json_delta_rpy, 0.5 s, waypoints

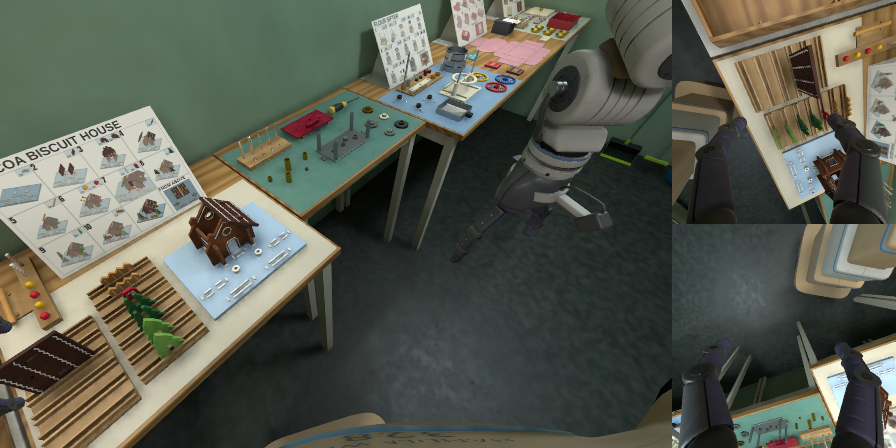R 294 -331 312, 0 0 -100, -11 99 0, 123, tips 0 -70 146, 0 70 147. L 324 391 236, 21 13 -97, 92 30 24, 98, tips 0 61 149, 0 -54 150. Base. Camera 90 -20 673, 63 -17 -76, -26 -97 0

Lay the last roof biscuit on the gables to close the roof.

{"right": {"position": {"x": -0.2, "y": 0.2, "z": 0.0}, "grip": 0.97, "thumb": {"thumb_x": 0.0, "thumb_y": 0.4, "thumb_z": 0.0}}, "left": {"position": {"x": 8.9, "y": 17.8, "z": -25.0}, "rotation": {"roll": -10.7, "pitch": -7.6, "yaw": 41.3}, "grip": 0.96, "thumb": {"thumb_x": 0.0, "thumb_y": 8.8, "thumb_z": -2.8}, "index": {"index_x": 0.0, "index_y": -15.1, "index_z": -4.2}}, "base": {"forward": 0.0, "left": -0.1, "turn_left": 0.0}}
